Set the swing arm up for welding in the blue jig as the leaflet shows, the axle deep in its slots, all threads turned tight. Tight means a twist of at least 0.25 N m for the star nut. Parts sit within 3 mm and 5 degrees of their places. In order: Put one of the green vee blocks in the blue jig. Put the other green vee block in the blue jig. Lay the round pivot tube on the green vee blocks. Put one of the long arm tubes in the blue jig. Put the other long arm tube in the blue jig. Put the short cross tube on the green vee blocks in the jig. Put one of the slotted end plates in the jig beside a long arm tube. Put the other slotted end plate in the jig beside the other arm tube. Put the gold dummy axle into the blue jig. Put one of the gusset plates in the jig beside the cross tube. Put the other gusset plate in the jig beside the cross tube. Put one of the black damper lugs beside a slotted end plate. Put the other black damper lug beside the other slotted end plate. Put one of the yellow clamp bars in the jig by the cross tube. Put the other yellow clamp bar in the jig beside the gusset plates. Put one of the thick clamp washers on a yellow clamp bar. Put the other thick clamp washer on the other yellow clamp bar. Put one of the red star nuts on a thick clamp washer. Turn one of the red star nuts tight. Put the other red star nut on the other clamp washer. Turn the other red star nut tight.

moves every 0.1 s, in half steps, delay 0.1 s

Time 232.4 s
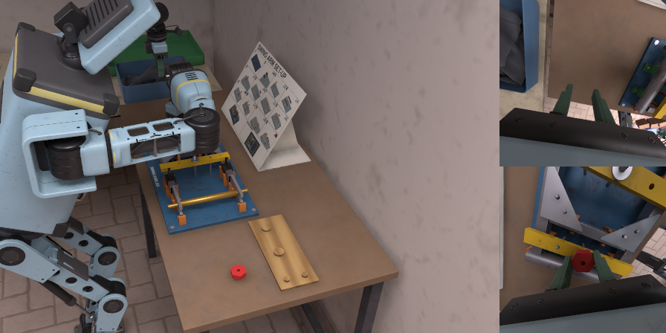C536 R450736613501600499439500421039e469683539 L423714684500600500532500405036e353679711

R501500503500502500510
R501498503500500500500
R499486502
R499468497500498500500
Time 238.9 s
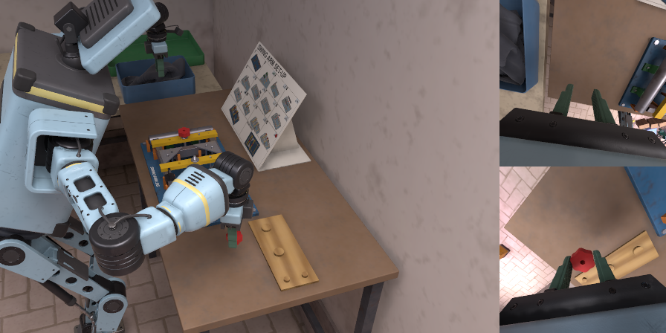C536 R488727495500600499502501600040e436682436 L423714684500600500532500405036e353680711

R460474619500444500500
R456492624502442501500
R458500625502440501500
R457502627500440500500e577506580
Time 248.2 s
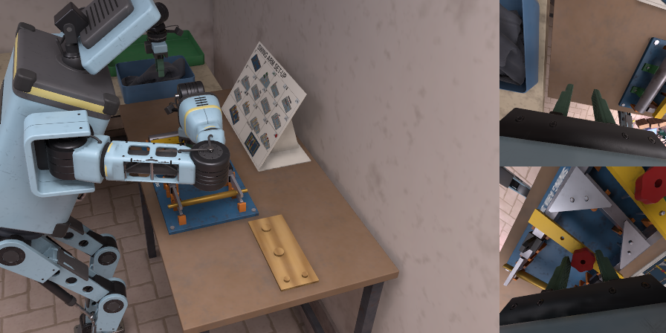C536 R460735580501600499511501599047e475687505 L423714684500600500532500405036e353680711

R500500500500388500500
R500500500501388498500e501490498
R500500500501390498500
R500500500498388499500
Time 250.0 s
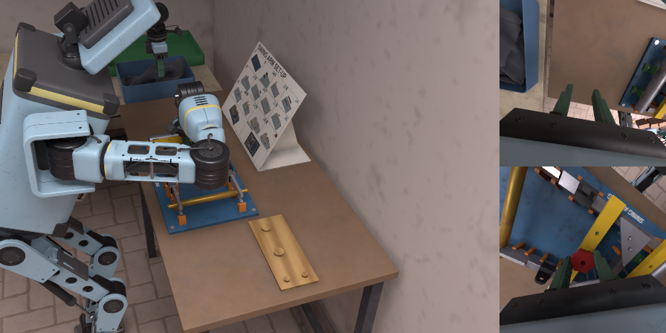C536 R460735580501600499429501570040e475686506 L423714684500600500532500405036e353680711

R503500499500614500500
R503500499502612501500
R503500499502612501500
R503500499502612501500
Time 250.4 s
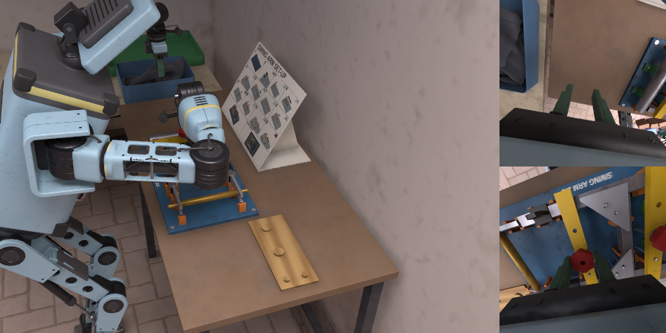C536 R460735580501600499494501600040e475687506 L422714684500600500532500405036e353680711

R503500499502612501500
R503500499502612501500
R503500499502612501500e501498498
R503500499502612501500
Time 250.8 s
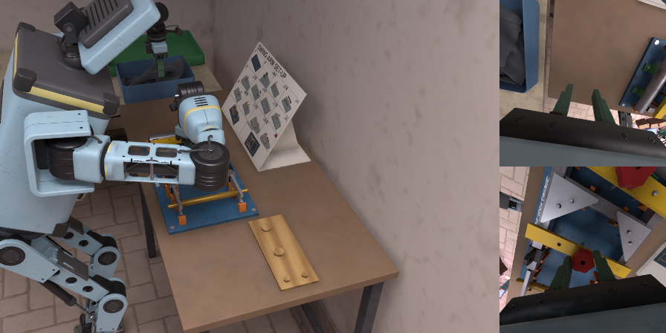C536 R460735581501600499570500572040e475688506 L423714684500600500532500405036e353680711

R501500496500614500500
R501500496500614500500
R501500496500612500500
R501500496500612500500
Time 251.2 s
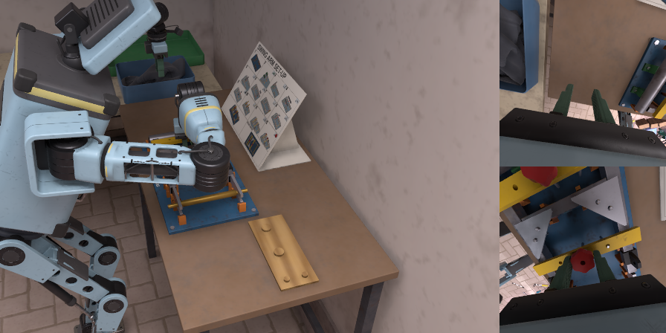C536 R460736581501600499599499486040e475689506 L423714684500600500532500405036e353680711

R501500496500612500500
R501500496500612500500
R501500498500612500500
R501500498500612500500
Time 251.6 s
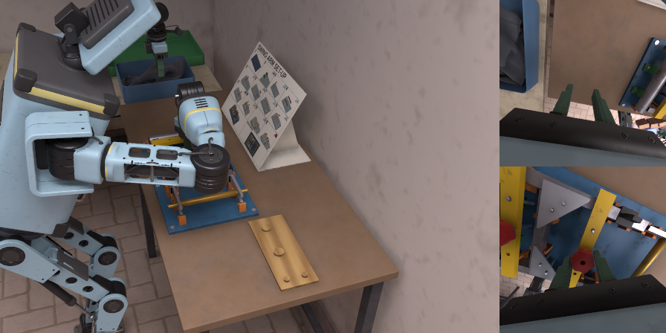C536 R460736581501600499564499423040e475690506 L423714684500600500532500405036e353680711

R501500498502612501500
R501500498502612501500e499502496
R501500498502612501500
R501500498502612501500
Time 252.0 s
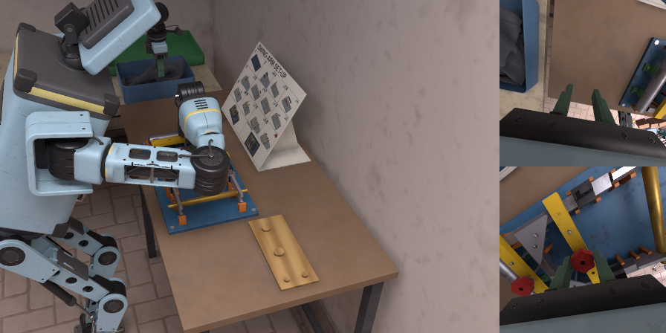C536 R460736581501600499487499401040e475691506 L423714684500600500532500405036e353680711

R501500498502612501500
R501500498502604501510
R501500498502566501507
hold
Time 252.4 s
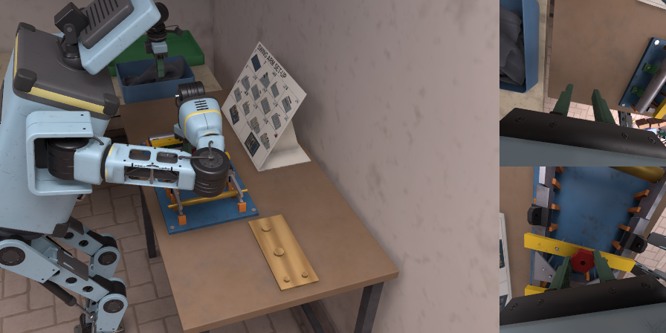C536 R460736580501600499420500440047e475693506 L423714684500600500532500405036e353680711

R500500500500504500500
hold
hold
hold
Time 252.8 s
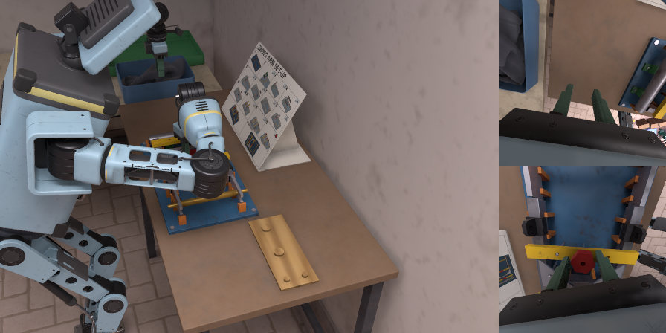C536 R460736580501600499419500442047e475693506 L423714684500600500532500405036e353680711

R499500502500454500500
R499500502500406500500
R500500500501388498500
R500500500501388498500e502488494
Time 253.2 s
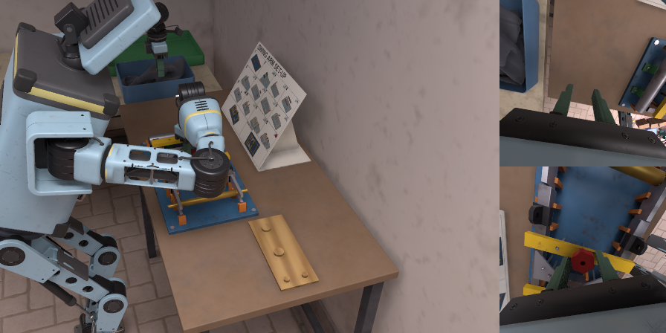C536 R460736580501600499451500413047e475693506 L423714684500600500532500405036e353680711

R500500500500388500500
R500500500500390500500
R500500500500388500500
R500500500500388500500
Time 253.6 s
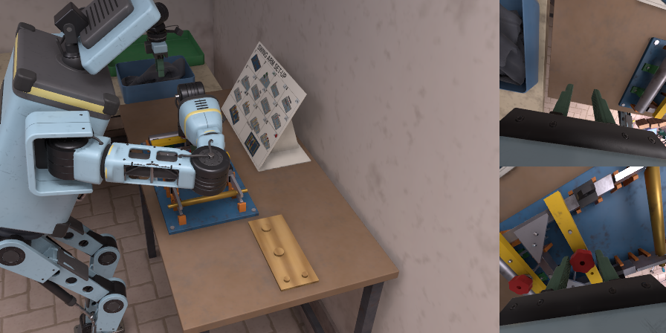C536 R460736580501600500531499405047e475691506 L423714684500600500532500405036e353680711

R500500500500388500500
R500500500501388498500e502486501
R500500500501388498500
R500500500500390500500
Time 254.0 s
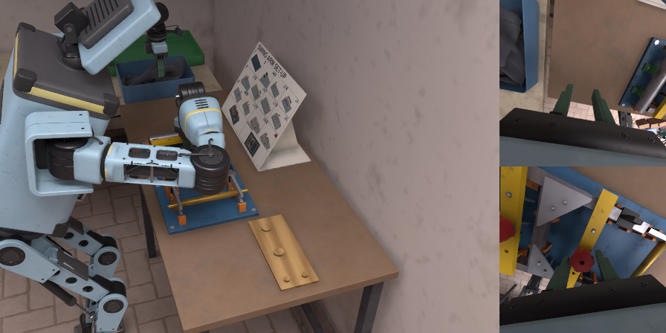C536 R460736580501600500591499459047e475689505 L423715684500600500532500405036e353680711

R500498500500390500500
R500500500500388500500
R500500500501388498500
R500500500501388498500
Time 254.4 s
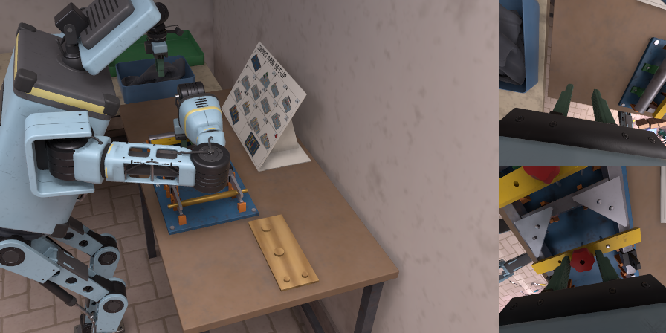C536 R460736580501600500587499549047e475688505 L423714684500600500532500405036e353680711

R500500500498388499500e501490498
R500500500498388499500
R500500500500388500500
R498502499500388500500
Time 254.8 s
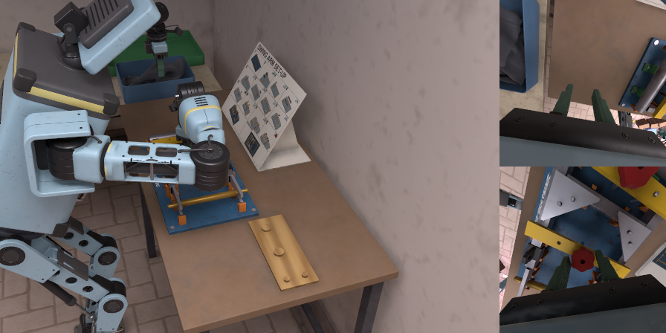C536 R460736580501600499532500595047e475687505 L423714684500600500532500405036e353679711

R500500500500388500500
R500500500500388500500
R500500500500388500500e501490503
R500500500499388497500
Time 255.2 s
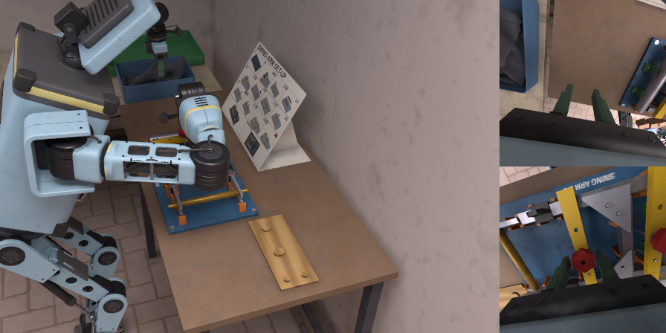C536 R460736580500600500452501588047e475686505 L423714684500600500532500405036e353680711

R500498500501388498500
R500498500500396500500
R500502500500436500500
R500502500500476500500
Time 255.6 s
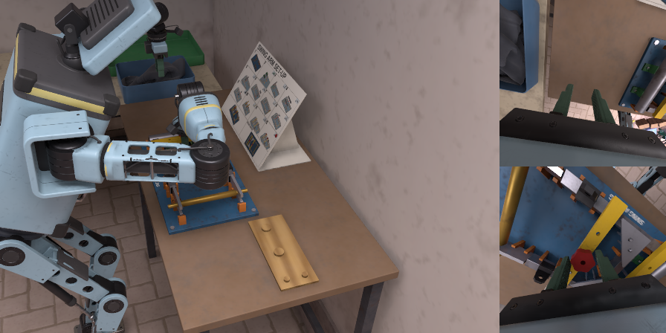C536 R460735580501600500404501530047e476686505 L423714684500600500532500405036e353680711

hold
R500500500500500500484
hold
hold
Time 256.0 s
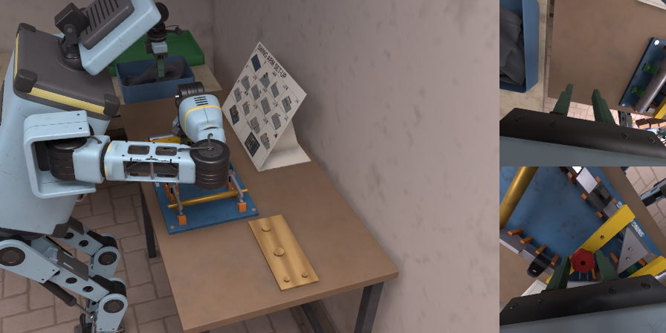C536 R460736580501600500403501525040e476686505 L423714684500600500532500405036e354680711

hold
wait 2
R500500500500546500500
R500500500500594500500
R502500501500612500500e500498500
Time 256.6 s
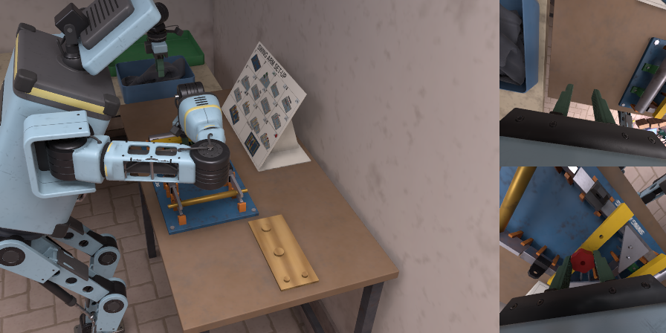C536 R460736580501600500411501546040e476686505 L423714684500600500532500405036e354680711

R502500501500610500500
R503500499500612500500
R503500499499612502500
R503500499501612503500
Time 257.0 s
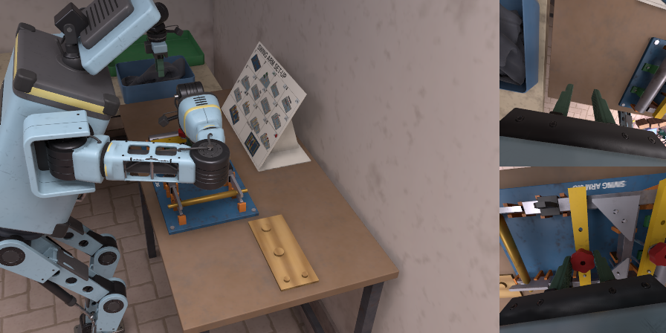C536 R460736580501600499474501597040e476686506 L422714684500600500532500405036e353680711

R503500499502612501500
R503500499500612500500
R503500499500612500500
R503500499500612500500e500496500
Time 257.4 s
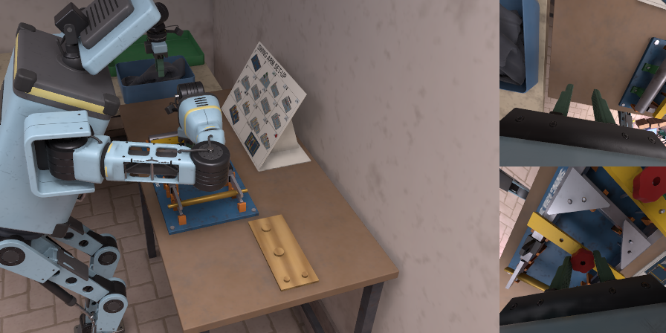C536 R460736581501600499554500584040e475688506 L423714684500600500532500405036e353680711

R503500499500612500500
R501500496500612500500
R501500496500612500500
R501500496500612500500
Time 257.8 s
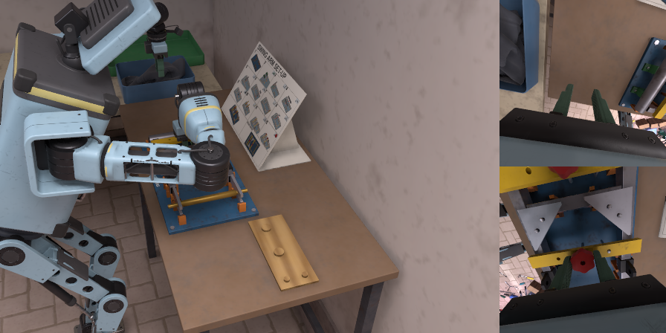C536 R460736581501600499599499517040e475688506 L423714684500600500532500405036e353680711

R501500496500612500500
R501500496502612501500
R501500496502612501500
R501500498500612500500
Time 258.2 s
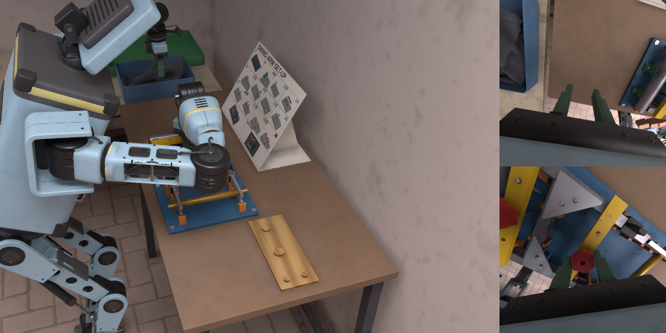C536 R460736581501600500579499439040e475690506 L423714684500600500532500405036e353680711

R501500498499612502500
R501500498501612503500
R501500498502612501500
R501500498502612501500e499502497
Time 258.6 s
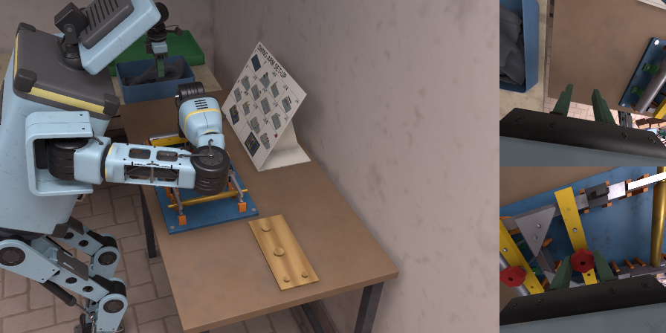C536 R460736581501600499508499400040e475692506 L423714684500600500532500405036e353680711

R501500498502612501500
R501500498502612501500
R501500498502604501510
R501500498502566501507
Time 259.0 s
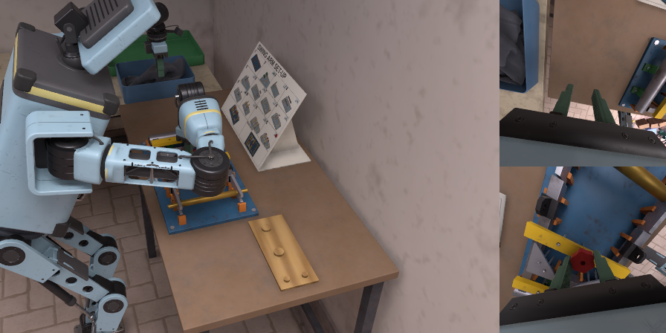C536 R460736580501600499432500427040e475693506 L423714684500600500532500405036e353680711

R500500500502524501500
R500500500500504500500
hold
hold
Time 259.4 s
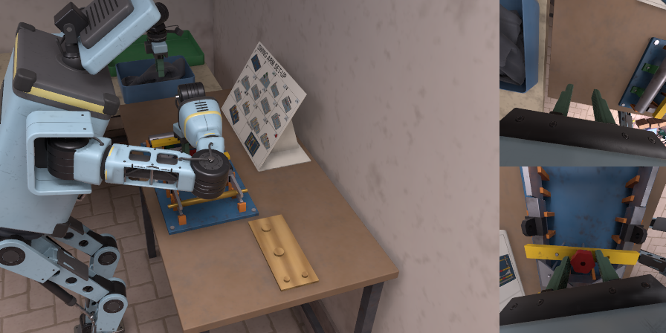C536 R460736580501600499419500441047e475693506 L423714684500600500532500405036e353680711

hold
R499500502500454500500
R499500502500408500500
R500500500500388500500
R500500500501388498500
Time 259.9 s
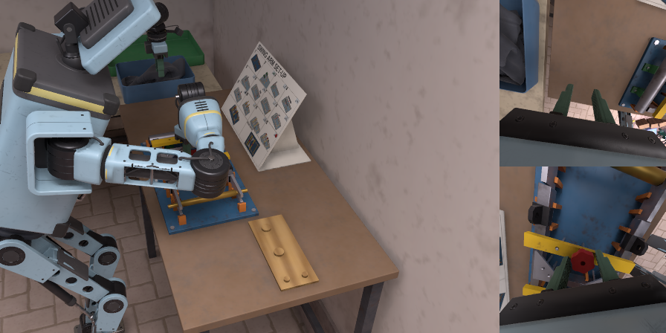C536 R460736580500600499460499408047e475693506 L423714684500600500532500405036e353680711

R500500500501388498500e503486499
R500500500500388500500
R500500500500388500500
R500498500500388500500
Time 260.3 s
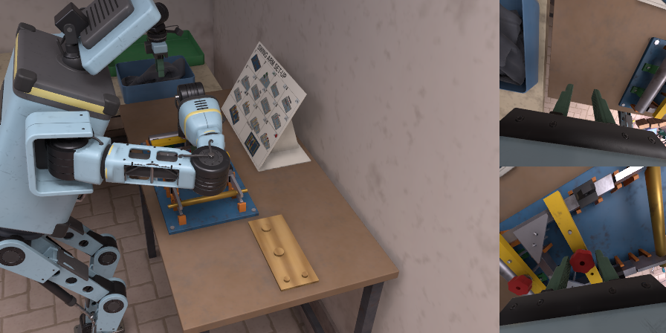C536 R460736580501600499532499405047e475691506 L423714684500600500532500405036e353680711

R500498500501388498500
R500500500501388498500
R500502500500388500500e501488498
R500500500498388499500
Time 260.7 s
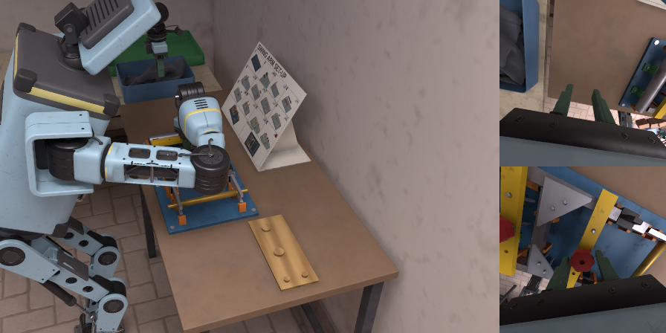C536 R460736580501600500592499460047e475689505 L423714684500600500532500405036e353680711

R500500500498390499500
R500500500500390500500
R500500500500388500500
R500500500500388500500
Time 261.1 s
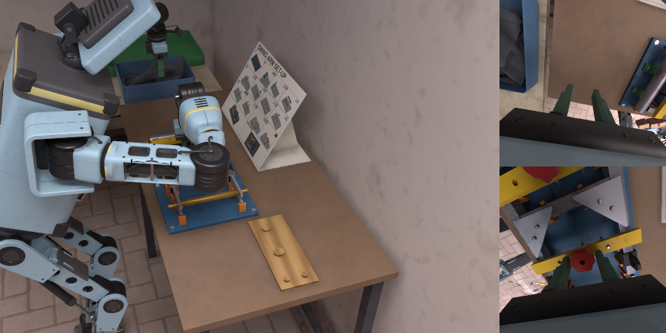C536 R460736580501600499592500540047e475688505 L423714684500600500532500405036e353680711

R500500500500388500500
R500500500500388500500
R498500499500388500500e501492496
R500500500500390500500
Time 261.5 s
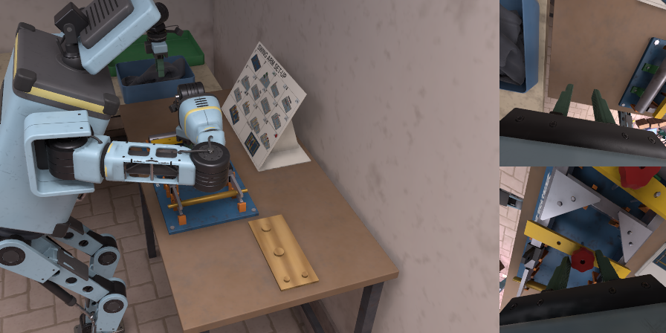C536 R460736580501600499522500598047e475687505 L423714684500600500532500405036e353680711

R500500500500388500500
R500500500501388498500
R500500500501388498500
R500500500498388499500e501490503
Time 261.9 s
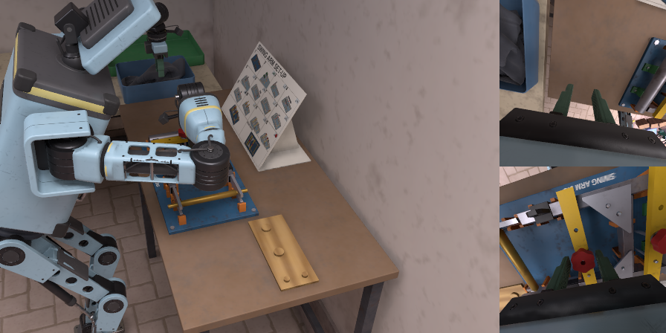C536 R460736580501600500452501588047e475687505 L423714684500600500532500405036e353680711

R500500500498388499500
R500498500500396500500
R500500500500434500500
hold
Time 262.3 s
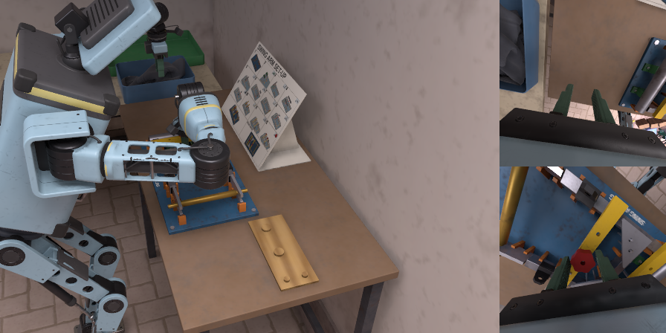C536 R460736580501600499404501529047e476685505 L423714684500600500532500405036e353680711

hold
R500500500500500500485
hold
hold
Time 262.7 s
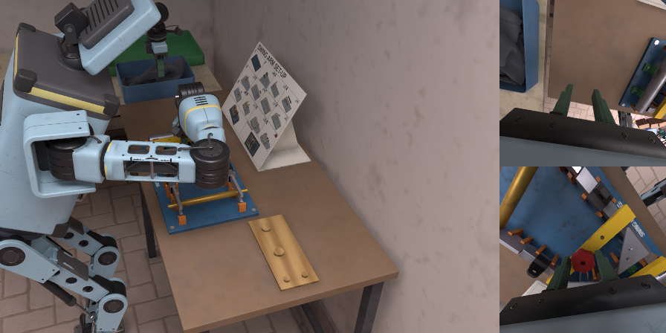C536 R460736580501600499403501525040e476685505 L423714684500600500532500405036e353680711

hold
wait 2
R500500500500546500500
R500500500500592500500
R502500501500612500500
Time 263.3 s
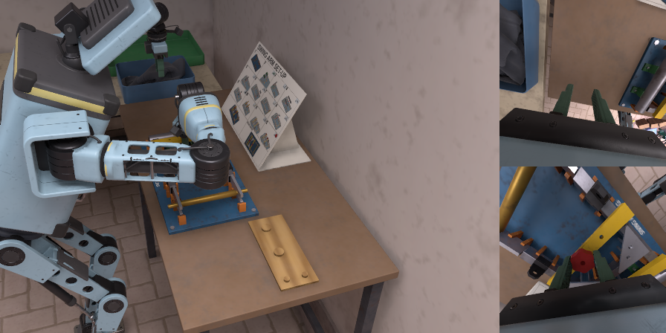C536 R460736580501600499411501546040e476686505 L423714684500600500532500405036e353680711

R502500501500612500500e501498498
R503500499502612501500
R503500499502612501500
R503500499502612501500
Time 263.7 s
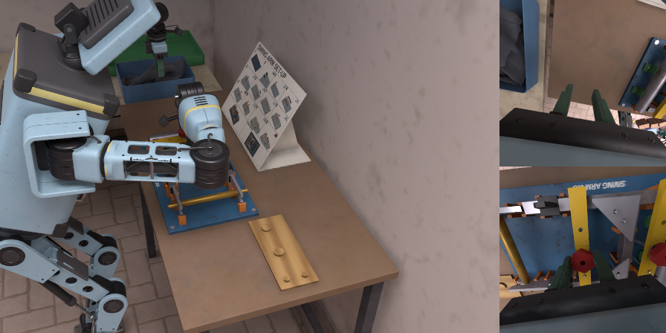C536 R460736580501600499474501597040e476686506 L422714684500600500532500405036e353680711

R503500499502612501500
R503500499502612501500
R503500499502612501500
R503500499502612501500
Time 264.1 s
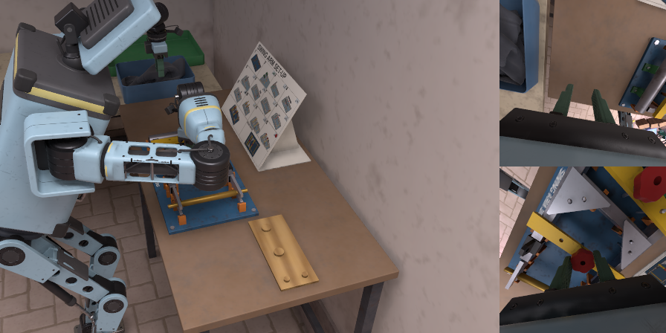C536 R460736581501600499562500578040e475688506 L423714684500600500532500405036e353680711

R503500499500612500500e500500500
R501500496500612500500
R501500496500612500500
R501500496500612500500
